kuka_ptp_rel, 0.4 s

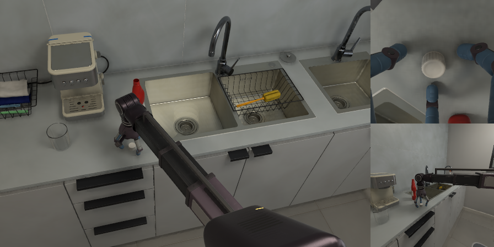R joints -22 134 138 0 -90 0, 710 268 17, 0 0 -100, 93 38 0, 70, tips 0 -43 146, 37 21 147, -37 21 146. Torso joints 633. Camera -133 321 1140, 62 -20 -76, -25 -97 5

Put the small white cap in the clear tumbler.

GRIP(36.9)
SET_thumb({thumb_x 0.0, thumb_y 18.3, thumb_z -0.5})
SET_index({index_x -14.9, index_y -8.1, index_z 0.1})
SET_middle({middle_x 13.7, middle_y -8.4, middle_z 0.1})
